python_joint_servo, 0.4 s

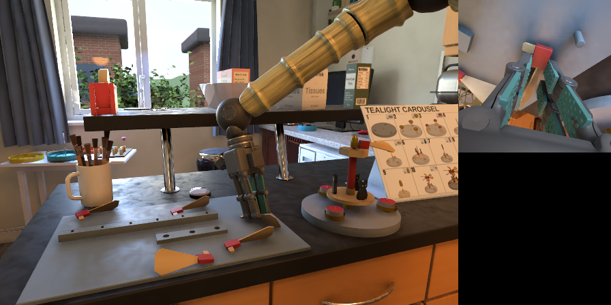R joints 118 37 35 94 130 70 36, 711 -285 38, -36 4 -93, -10 -100 -1, 19. Torso joints 712. Base. Camera 293 206 311, 70 -68 -21, -69 -72 0
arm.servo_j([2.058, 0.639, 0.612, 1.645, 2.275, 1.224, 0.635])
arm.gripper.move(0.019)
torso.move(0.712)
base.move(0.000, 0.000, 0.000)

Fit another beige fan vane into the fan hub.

arm.servo_j([2.117, 0.679, 0.674, 1.718, 2.199, 1.160, 0.493])
arm.gripper.move(0.000)
